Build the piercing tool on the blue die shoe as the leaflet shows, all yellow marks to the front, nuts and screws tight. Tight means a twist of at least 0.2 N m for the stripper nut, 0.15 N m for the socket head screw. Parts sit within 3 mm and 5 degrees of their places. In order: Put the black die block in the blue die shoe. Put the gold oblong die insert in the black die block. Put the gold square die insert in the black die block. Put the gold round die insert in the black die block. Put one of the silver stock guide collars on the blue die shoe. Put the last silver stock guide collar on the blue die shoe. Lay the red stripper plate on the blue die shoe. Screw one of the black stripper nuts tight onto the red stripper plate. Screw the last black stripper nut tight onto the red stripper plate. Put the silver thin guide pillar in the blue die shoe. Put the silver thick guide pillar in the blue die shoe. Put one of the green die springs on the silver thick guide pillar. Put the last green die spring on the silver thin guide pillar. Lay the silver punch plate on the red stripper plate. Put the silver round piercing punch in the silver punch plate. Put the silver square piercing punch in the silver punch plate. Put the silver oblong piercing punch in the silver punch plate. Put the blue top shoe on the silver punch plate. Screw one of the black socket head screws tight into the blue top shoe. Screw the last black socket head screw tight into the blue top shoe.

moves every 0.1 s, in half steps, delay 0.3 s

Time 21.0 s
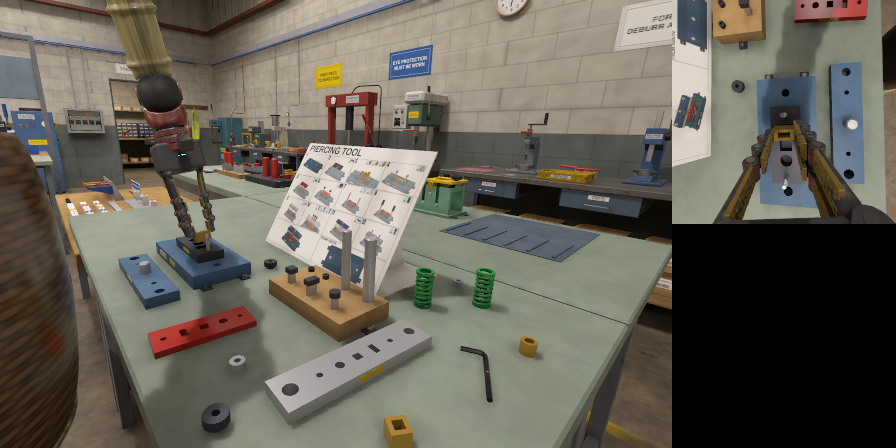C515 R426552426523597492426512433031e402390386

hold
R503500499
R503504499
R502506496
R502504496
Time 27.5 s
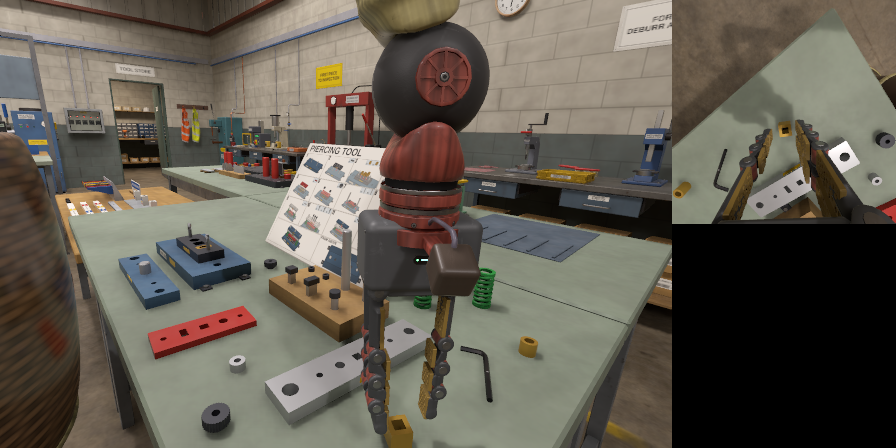C515 R517562318500600501400500491037e473397317

R495498502
hold
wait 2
R496516500500488500500
R496532500498480499474
R496526500498486499500
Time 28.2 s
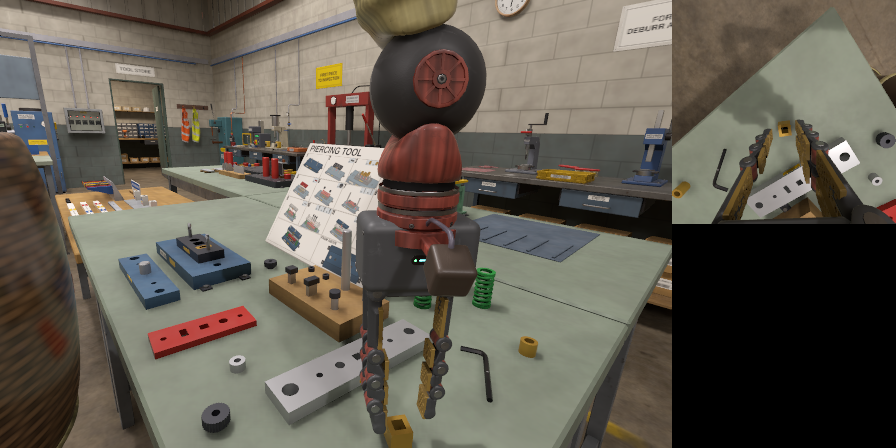C515 R517562319500600500400500491037e473397317

hold
hold
hold
hold
hold
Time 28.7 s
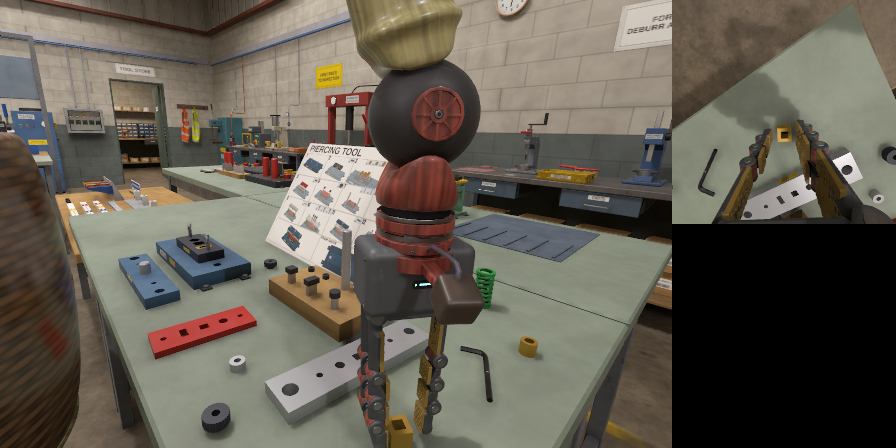C515 R517567319500600500402500481036e475401317

hold
hold
hold
R496486498
R495474502
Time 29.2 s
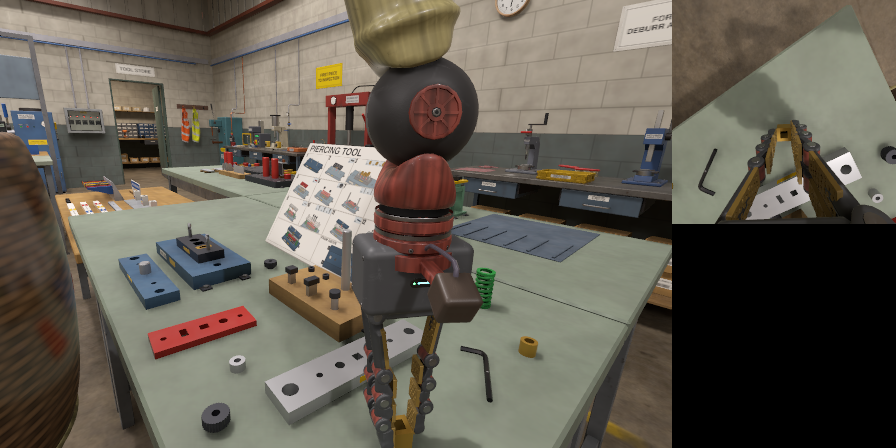C515 R517567319500600500402500482022e475401317

R486462513500498500500
R473454528500496500500
R455454548501494498500
R440460568502492496500
R428468582500490496500
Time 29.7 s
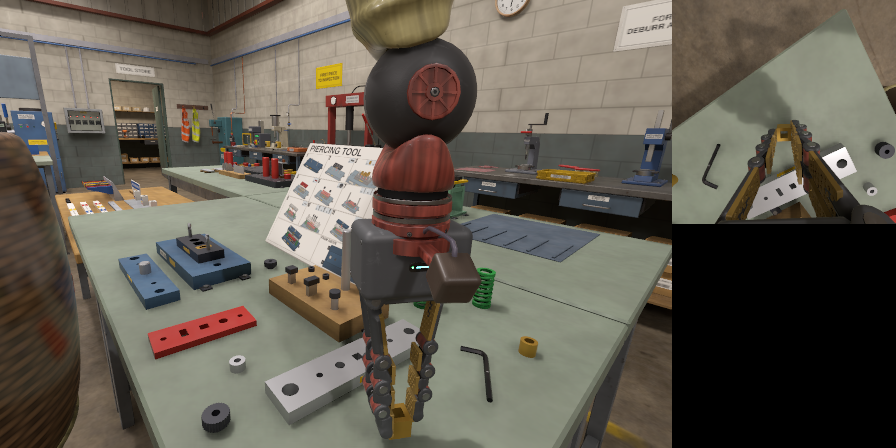C515 R516563320501600500402500481021e473397318

R423472589500490496500
R422476590500488496500
R422480590502488496500
R420482590502486496500
R420484590500486496500
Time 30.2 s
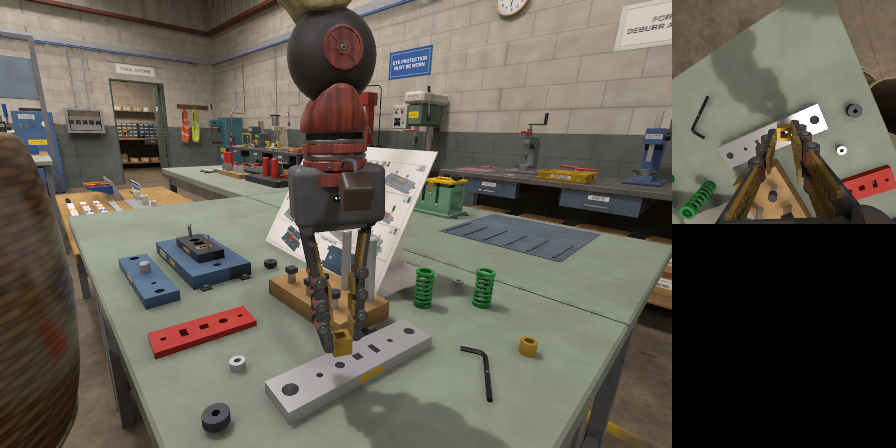C515 R502554336504600499403504474021e460385331

R417484591500486496500
R417482593500486496500
R418484593500486496500
R420484594500486496500
R419484592502486496500
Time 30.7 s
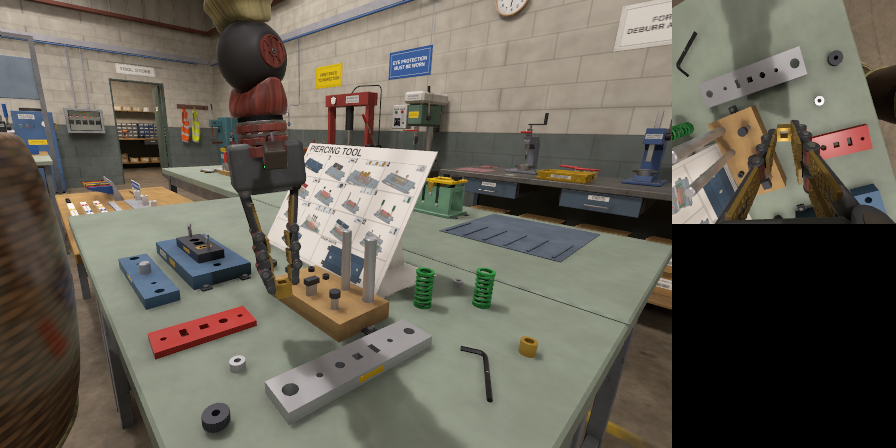C515 R479549363510599498408509461021e441381346

R419484592502486496500
R422484590500488496500
R422484590500488496500
R421484592499486497500
R421486592499486497500
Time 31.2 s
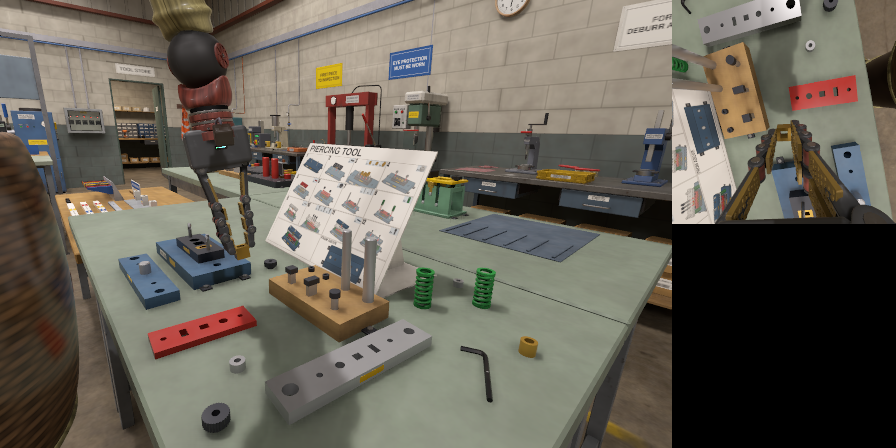C515 R457545388516599498415513450021e419381354

R423490593499488497500
R423498589499490497500
R429508583499490497500
R438520573499490497500
R456534553
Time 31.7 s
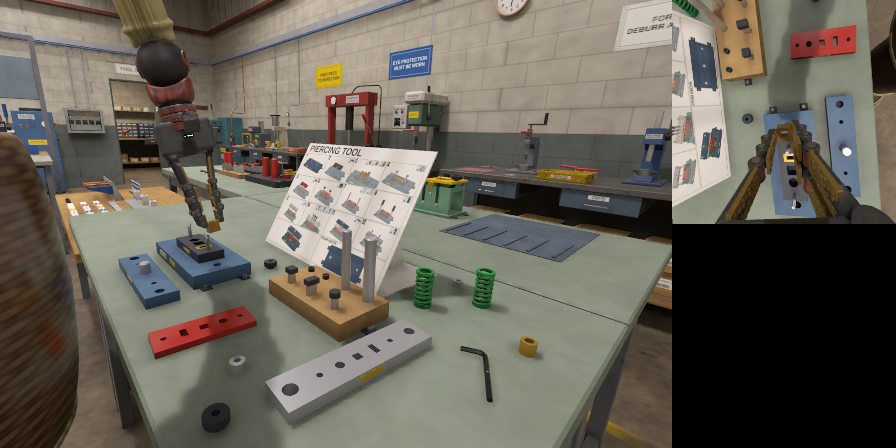C515 R436542413522598498422516439021e405383365

R474544530
R491538511502498501500
R497524501
R501508498
hold
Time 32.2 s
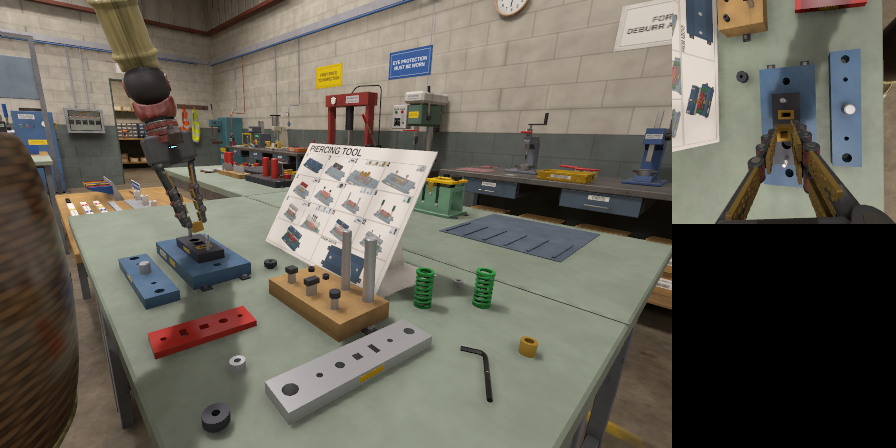C515 R421549430525597498426517434021e398391378

hold
hold
hold
R502496496
R504496495
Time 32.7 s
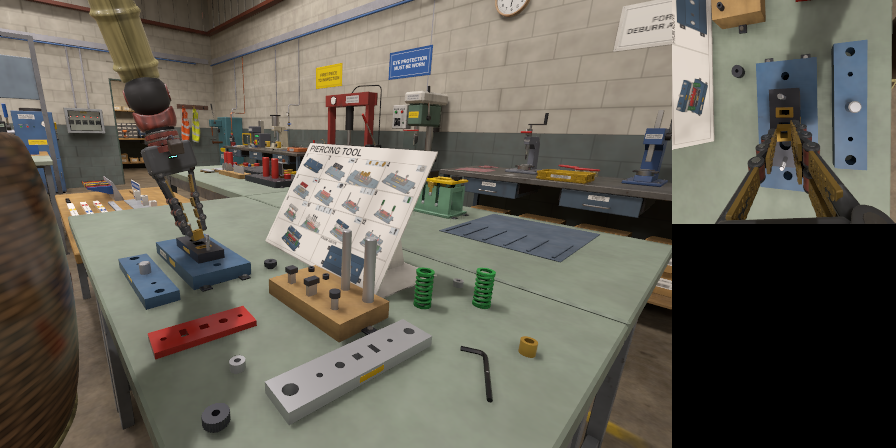C515 R421553431524597499427517434021e397394379

hold
hold
hold
hold
R501500498
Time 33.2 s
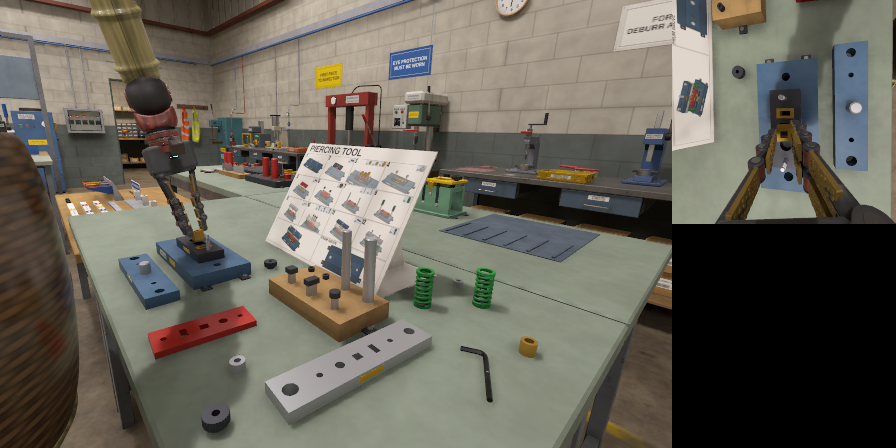C515 R421553431524597499427517434021e398394379

R502504496
R502506496
R501504498
R499502497
R499500497
R499498497499500502500
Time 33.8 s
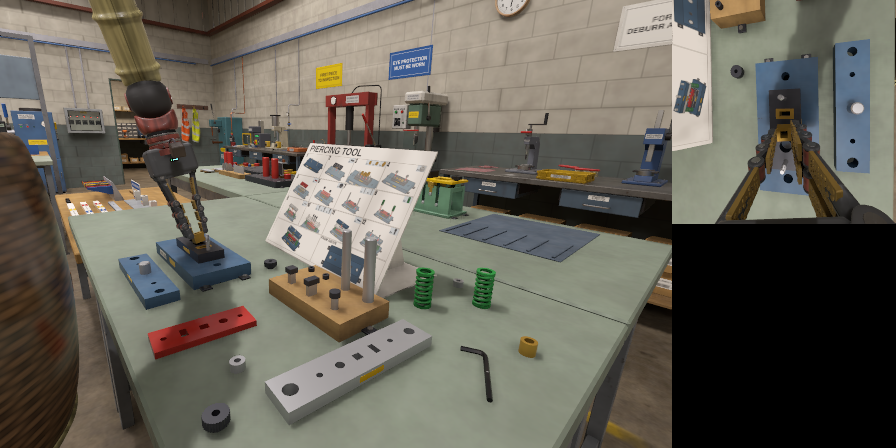C515 R421554431524597498427517434021e398395380

R497498497500500504500
R500498496502500512500
R503498497502500516500
R506500496500500520500
R508500497500500520500
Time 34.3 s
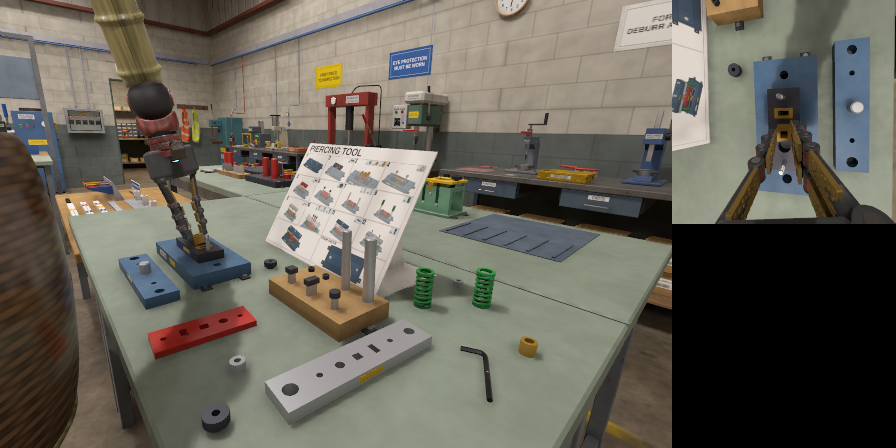C515 R421555431522597499427516434022e398396381

R509502495501500518500
R507502494503500514500
R506502496502500510500
R504502495501500507500
R503504497
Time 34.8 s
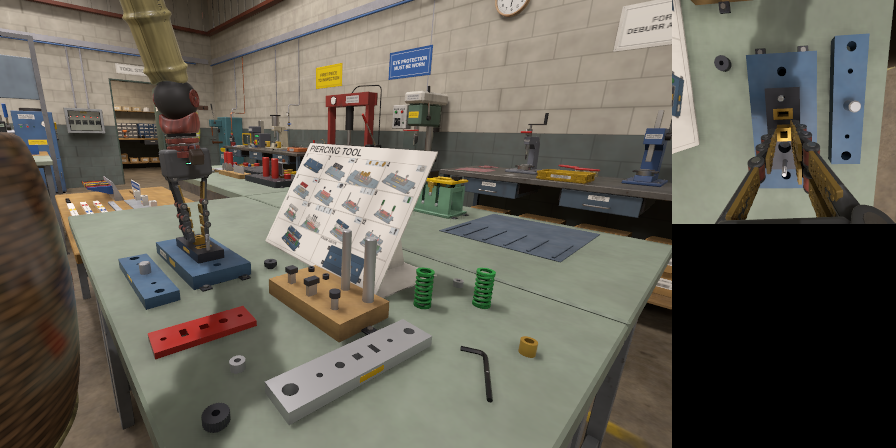C515 R423556431505600499425503434022e407393384

R503504497
R502502496
hold
hold
hold
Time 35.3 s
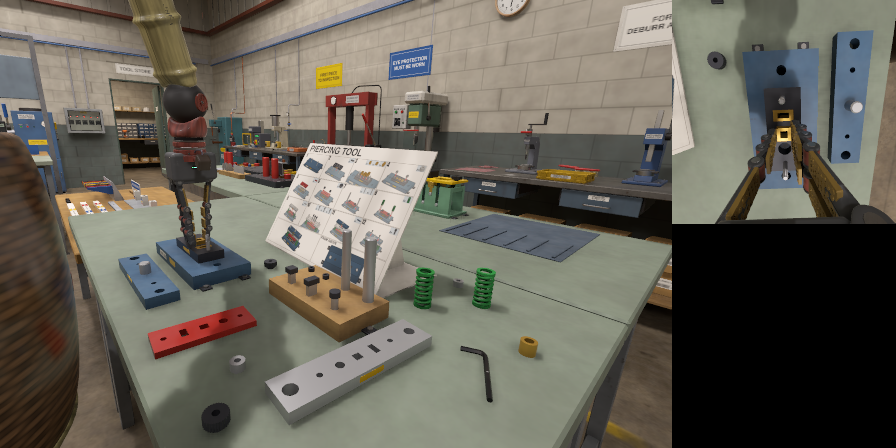C515 R423558431500600500425500434021e410394384

R502496496500500500510
hold
hold
hold
hold
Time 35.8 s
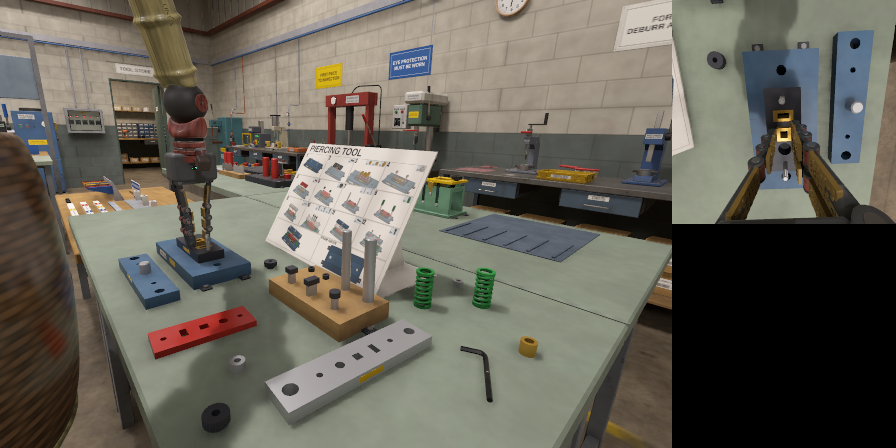C515 R423558431500600500425500434021e410395384

hold
hold
hold
R501486498500500500504
R502474494
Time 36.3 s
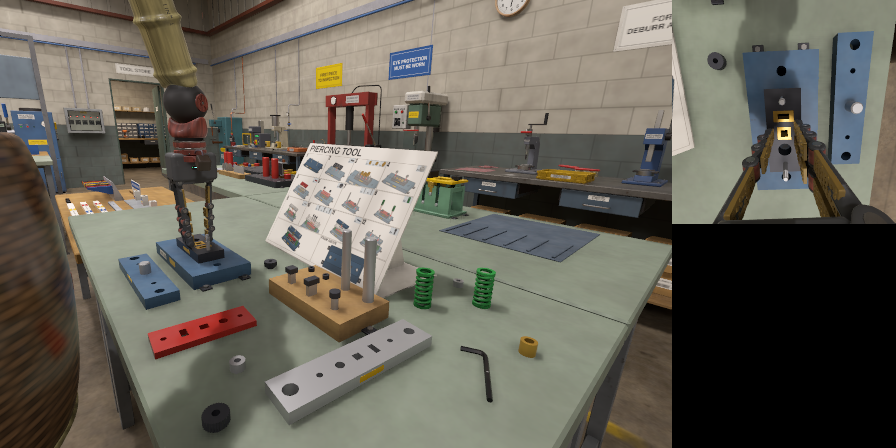C515 R423558431500600500425500434032e410395384

R507460483
R515452465
R529454438
R542464413
R553476401
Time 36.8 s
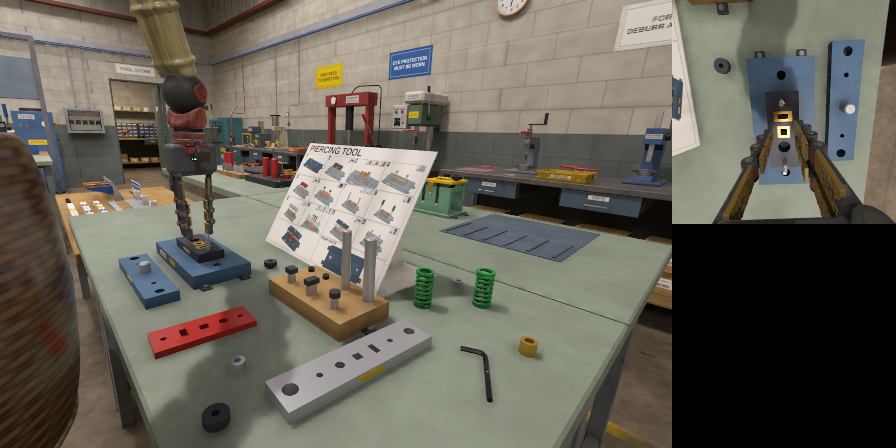C515 R424552429500600500425500434036e410391381

R562484396e530482445
R567492394e536488446
R571498396e540492452
R576500400e545496456
R579504403e548500460
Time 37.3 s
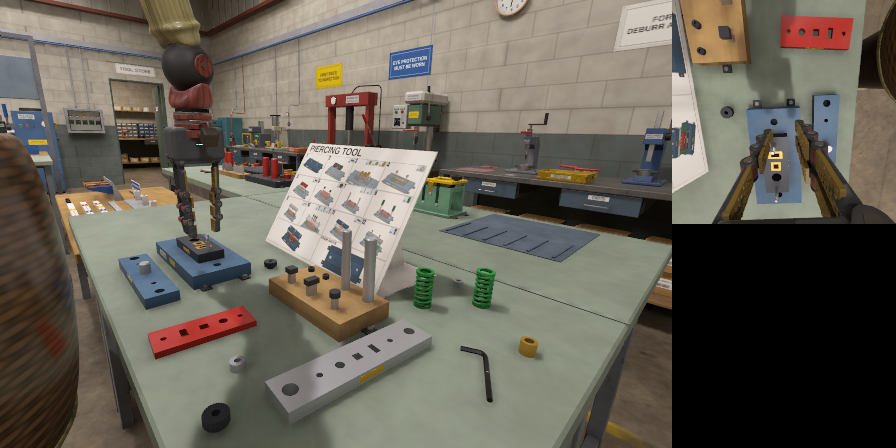C515 R437545405499600501425500434036e415381366

R585504408497500497500e552504461
R593506411e553510462
R597506417e557514464
R600506423e557518464
R606504430
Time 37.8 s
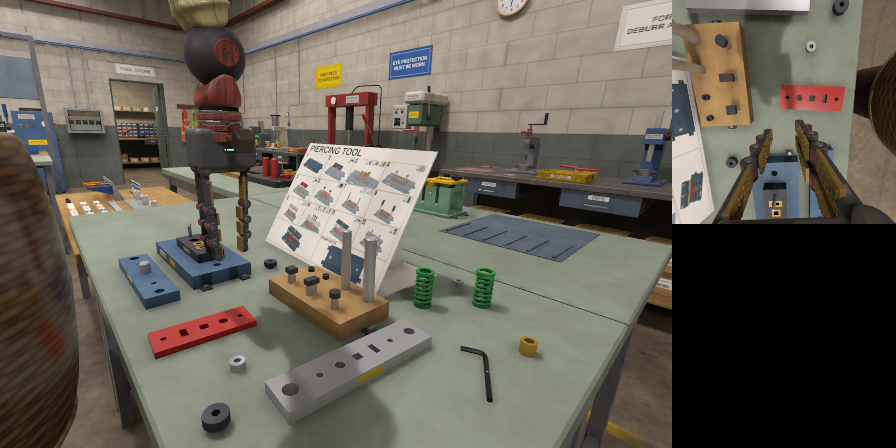C515 R459546380499600501425500434036e427380352

R608504436
R611504443
R615504451
R617504461
R618504468
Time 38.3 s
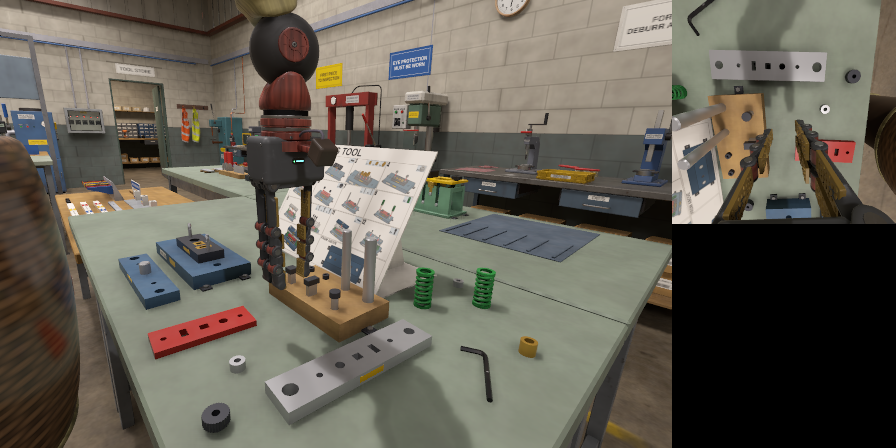C515 R487548361499600501425500434036e443384341

R620504475
R622504480
R623504488
R621506493
R619508501
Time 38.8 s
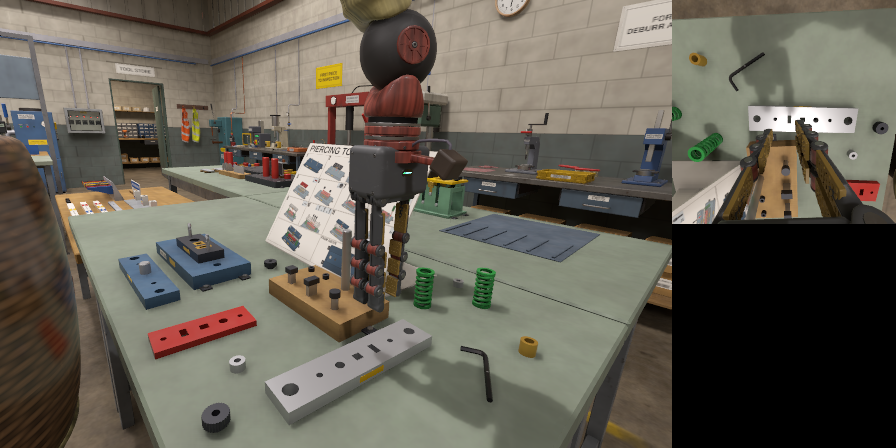C515 R519549352499600501425500434036e459393335

R618510505499500497500
R612516509
R599520512
R578526512
R554528510
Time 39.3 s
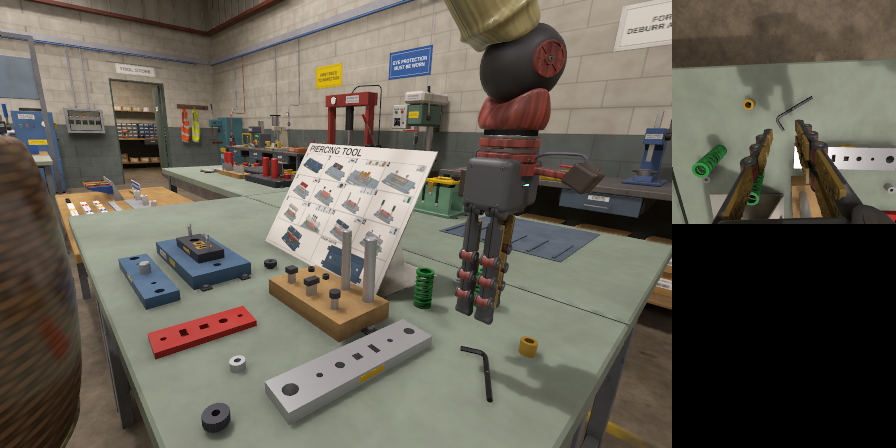C515 R552553352499600500425499434036e476408334

R528526506
R509518504
R499508502
hold
hold
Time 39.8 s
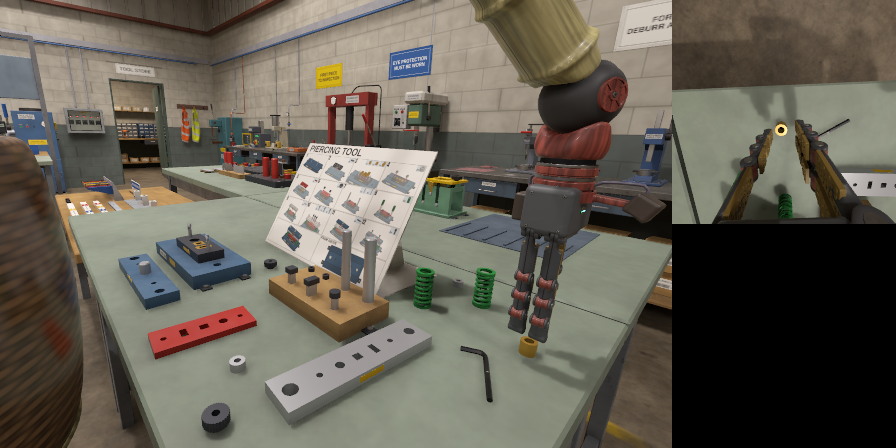C515 R569561354499600500425499434036e487425336

hold
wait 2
R494496499
hold
R496494500
hold
